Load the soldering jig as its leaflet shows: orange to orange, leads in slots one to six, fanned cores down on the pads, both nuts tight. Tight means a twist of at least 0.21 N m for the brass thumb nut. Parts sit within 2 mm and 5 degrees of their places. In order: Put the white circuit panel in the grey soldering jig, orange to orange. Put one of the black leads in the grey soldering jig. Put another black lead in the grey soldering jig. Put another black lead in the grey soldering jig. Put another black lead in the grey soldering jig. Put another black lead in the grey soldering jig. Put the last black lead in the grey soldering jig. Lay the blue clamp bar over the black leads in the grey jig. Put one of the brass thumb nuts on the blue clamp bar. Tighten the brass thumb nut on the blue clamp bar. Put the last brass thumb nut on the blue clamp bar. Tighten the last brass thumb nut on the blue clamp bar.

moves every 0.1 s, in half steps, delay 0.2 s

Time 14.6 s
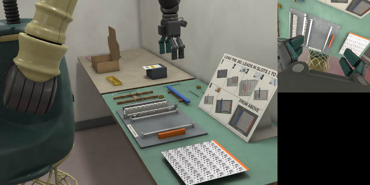C520 R531582574500600500534500406112e476457490

hold
B496500500
B487500500
B474500500
B462500500
B452500500
B444500500
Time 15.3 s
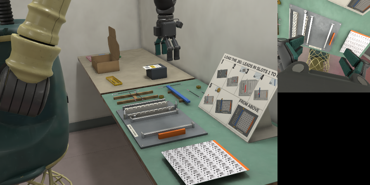C520 R524582571499600500534500406112e471457488

B438500500
B437500500
B437500499
B441500499
B449500500
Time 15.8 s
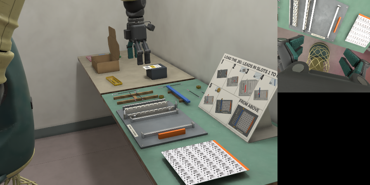C520 R494581560500600500534500406112e443457478

B458500500
B469500500
B482500500
hold
hold
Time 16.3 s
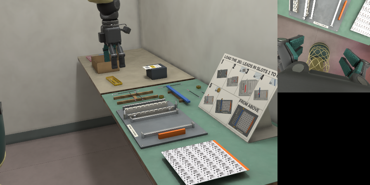C520 R472581553500600500534500406112e419457470

hold
hold
hold
hold
hold
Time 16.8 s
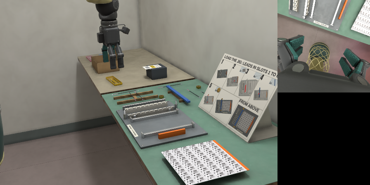C520 R472581553500600500534500406112e417457469

hold
hold
E493499
E471498
E440496
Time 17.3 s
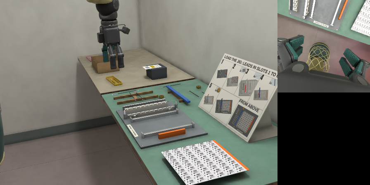C520 R472582553500600500534500406112e418457470

E415494
E407493
E421494
hold
hold
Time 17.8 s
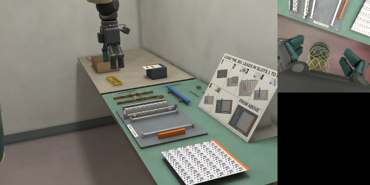C520 R472582553500600500534500406112e418457470

hold
hold
hold
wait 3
R504500500
R514502500502502496500
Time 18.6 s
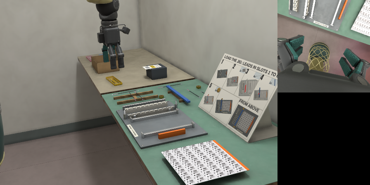C520 R472582553500600500534500406112e418457470

R526504498504504494500e510504496
R538506498504506492500e520506490
R552510496506508488500e524508490
R564512494508510486500e524510490
R572510494510510484500e526512488
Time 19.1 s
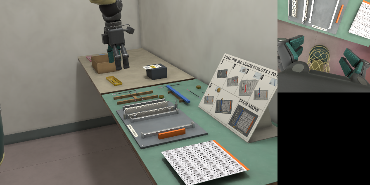C520 R479583552505600502530501405112e420458469

R582512492512512480500e532514486
R594516490514512478500e536516484
R602516488516512478500e540518482
R608518486518514478500e542522480
R612518484522514476500e544524478
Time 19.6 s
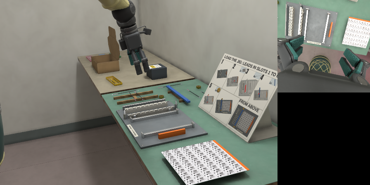C520 R504587550523597512520508402112e431463464

R614520480522512476500e546528478
R614520476524510478500e548530476
R614526474526510478500e550532476
R608530470530508480500e552536474
R602534466530504484500e550538474
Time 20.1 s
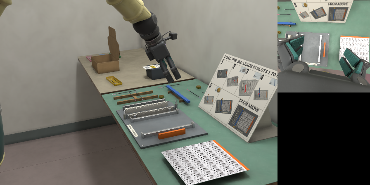C520 R531592545541587526512523404112e442470458

R594538462530502486500e550542474
R582544460530500490500e550546474
R568554456530496494500e548548474
R558556450530492498500e546550474
R550552444526488500500e544548470
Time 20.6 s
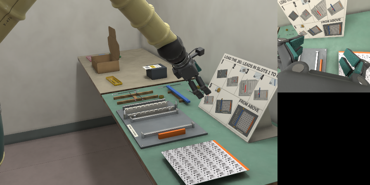C520 R557603535551572547514547413112e458482449

R552538434522486500500e538544464
R554528426518486500500e536546452
R546530418512484502500e534548444
R538534412512482504500e532550438
R526532424516480508500e534558436
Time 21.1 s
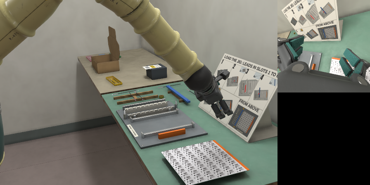C520 R571614519544561566523564426112e469495438

R514522450524478512500e532562440
R506510464528478514500e530562446
R500506464528478514500e526562450
R494506456526478516500e522560452
R490510448522478516500e520560452
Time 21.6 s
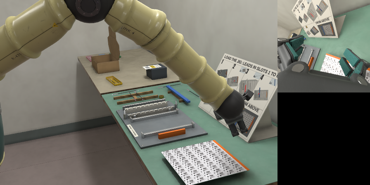C520 R576620503524550583529579445112e478510423

R486510442520478516500e516556454
R482512438516478518500e514556456
R480514434514480518500e512554458
R478514432512482516500e508548460
R478514432510482516500e506546464
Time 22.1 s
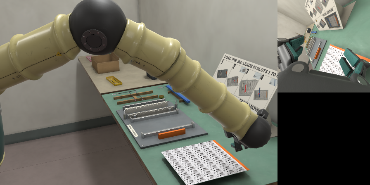C520 R572623487500535594524591466112e483525410

R476514434508482516500e506546468
R478512436506484514500e504540472
R478512442504486514500e502534474
R480510446504488512500e502530478
R482508454502490510500e502526482
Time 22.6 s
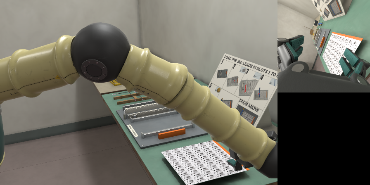C520 R566628468481527594515596475112e484536401

R484506460502492510500e500522484
R486504468502492508500e500518488
R490504474500494506500e500514490
R494502484500496504500
R496502494
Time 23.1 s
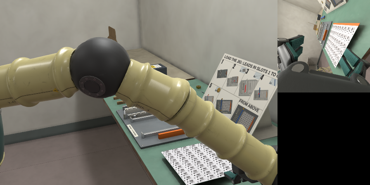C520 R562630457471523593508597478112e484543396

R498500500
hold
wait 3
R498496502
hold
hold
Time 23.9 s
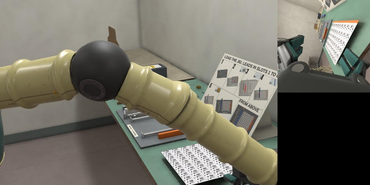C520 R562630455470523593507597478112e484544395

hold
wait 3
R498516504500500500479
R498534504500500500460
R498546506500500500460
R498546506500500498460e508532506
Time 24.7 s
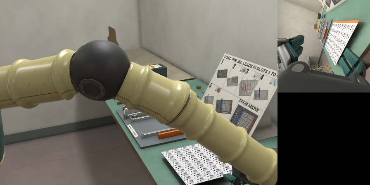C520 R561631455470523593507597478112e484544395

R496544506500500498469e510534506
R496544504500500500465e508534506
R496548508e508536508
R496552510500500500496
R494552514
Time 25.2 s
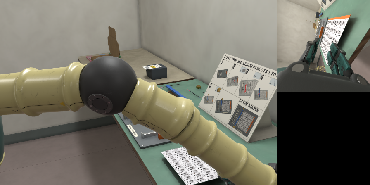C520 R561644456469522592507597479025e487553397

R494546520
R492530528498500498500
R488516532498500498497
R488506534e500494504
R488502530500500500493
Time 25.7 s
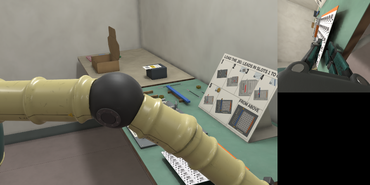C520 R560656461469523592507597479021e489562402

R492498518502500502500
R498494506506500502497
R500490502512500504500
R500488500514500504500
R498488500514500504500
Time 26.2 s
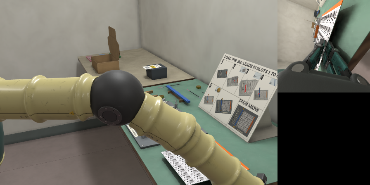C520 R558657467469521593507598480008e489561403

R498488500514500504500
R498490502508500502494
R500494502
hold
hold
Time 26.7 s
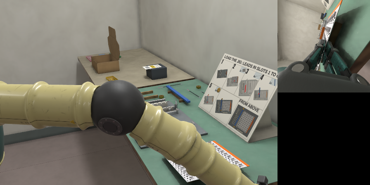C520 R558654467468509594503600491006e489566402

R498498500502502500500
hold
hold
R500472500
R496446504500502500500e488454476
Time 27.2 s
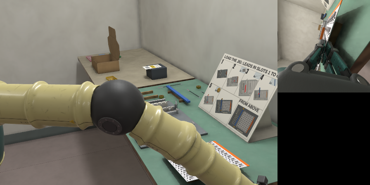C520 R558654467469509595503600492005e489566401

R478432518496512500500e474422446
R454434536494522502500e462402432
R436444548492532502500e452392428
R426456554488536502500e446400430
R420462558486540502500e440416428
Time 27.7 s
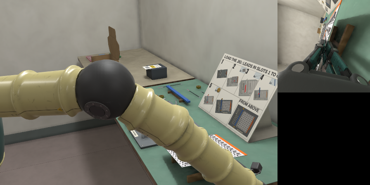C520 R553642470478512597502599488005e484550392

R412458566486544502500e434434420
R418462560488538502500e442466422
R436474548492528502500e460498438
R454484538496520502500e472522448
R462488536498520500500e476542446
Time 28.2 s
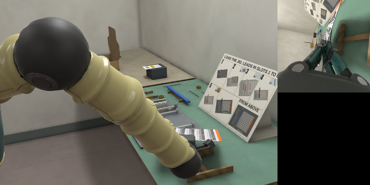C520 R531631488519526595492596475005e466530368

R462486536498520500500e478558444
R462488534498516500500
R468490532500512500500
R474492534500512498500
R474494532500514498500
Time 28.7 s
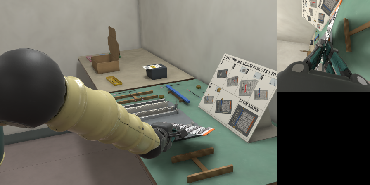C520 R522628496534531589487595472005e461539357

R474494532500514498500
R476496532500514498500
R472496542500516498500e530454578
R464498560500522496500e542458608
R458500574502526496500
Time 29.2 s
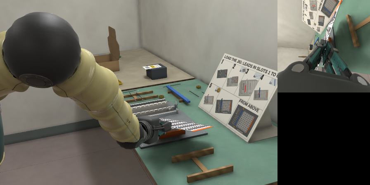C520 R515627504546531583484595473005e467526372

R456506588504530494500
R458512598506530492500
R458520608508530490500
R458524616510532488500
R458526620512532488500e540582688
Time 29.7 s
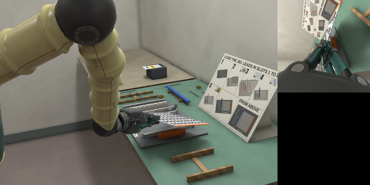C520 R505628524568528568482596478005e480519409

R458526620512530488500
R460526618512530486500
R462526610512528488500
R466528594512524490500
R474530566508516492500
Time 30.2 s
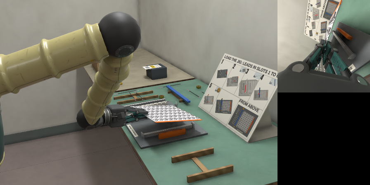C520 R496635554588516544487599490005e489539458

R486532538506508494500
R494536518
R498530506
R498516500500500498500
R500502500
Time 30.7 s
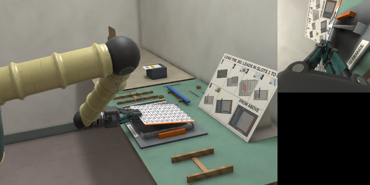C520 R490644569594509532491600497005e487557479

hold
hold
R500498500502500496500
hold
hold
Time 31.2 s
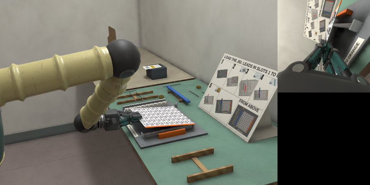C520 R490646569594509532491600497005e487559480

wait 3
R500506502
R500514504
R498516504
R498516502498500500514
R498520500
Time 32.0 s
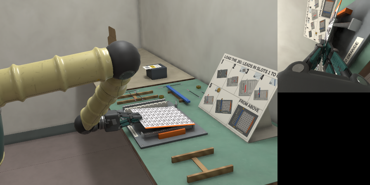C520 R491648569595508532492600498005e487560481

R500524500500500500504
R500522500
R500514500500500500493
R498510498500500502500
R498510500
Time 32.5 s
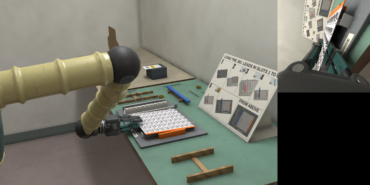C520 R490653570595509531492600497011e487565482

hold
R500502500
hold
hold
hold
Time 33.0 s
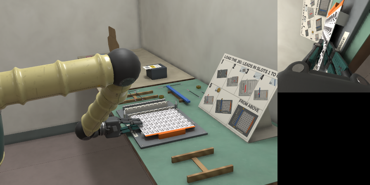C520 R490655570594510531491600497013e487566482

hold
R492498498
R486500496
R482500494
R480500494
R478496494
R476490492500500500507
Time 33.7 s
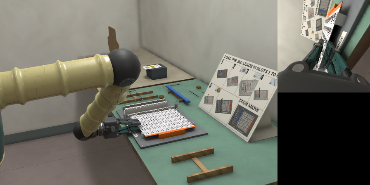C520 R488655569594510532491600497013e486566483

R476474492
R480454494500502500512
R490434498498502504500
R498420500498500506504
R502416500498500508500
